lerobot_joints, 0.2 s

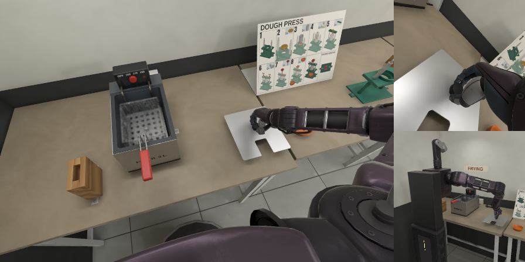R joints 59 73 -103 97 -158 26 -106, 445 -359 60, 1 0 -100, 100 -1 1, 22, tips 13 21 104, 20 55 105, 5 56 105, -8 33 49, -18 34 44. Torso joints 769. Base. Head -16 58. Camera 117 -23 675, 51 -14 -85, -28 -96 0
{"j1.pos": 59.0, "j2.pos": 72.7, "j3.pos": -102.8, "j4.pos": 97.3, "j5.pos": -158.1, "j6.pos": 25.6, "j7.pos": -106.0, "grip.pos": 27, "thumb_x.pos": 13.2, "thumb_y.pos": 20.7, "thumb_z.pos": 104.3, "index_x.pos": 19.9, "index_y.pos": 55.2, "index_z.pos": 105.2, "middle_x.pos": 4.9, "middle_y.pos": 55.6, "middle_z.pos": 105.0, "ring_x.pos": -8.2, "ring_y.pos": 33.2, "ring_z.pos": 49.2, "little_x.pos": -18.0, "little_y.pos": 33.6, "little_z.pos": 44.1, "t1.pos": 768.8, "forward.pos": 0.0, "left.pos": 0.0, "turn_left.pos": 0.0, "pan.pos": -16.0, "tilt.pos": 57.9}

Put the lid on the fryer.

{"j1.pos": 63.8, "j2.pos": 73.1, "j3.pos": -100.9, "j4.pos": 106.9, "j5.pos": -152.3, "j6.pos": 36.3, "j7.pos": -109.6, "grip.pos": 9, "thumb_x.pos": 14.9, "thumb_y.pos": 39.1, "thumb_z.pos": 98.6, "index_x.pos": 19.0, "index_y.pos": 45.4, "index_z.pos": 102.4, "middle_x.pos": 4.5, "middle_y.pos": 47.1, "middle_z.pos": 101.3, "ring_x.pos": -8.2, "ring_y.pos": 34.2, "ring_z.pos": 48.2, "little_x.pos": -17.7, "little_y.pos": 33.8, "little_z.pos": 43.7, "t1.pos": 769.3, "forward.pos": 0.1, "left.pos": 0.0, "turn_left.pos": 0.0, "pan.pos": -16.0, "tilt.pos": 57.9}
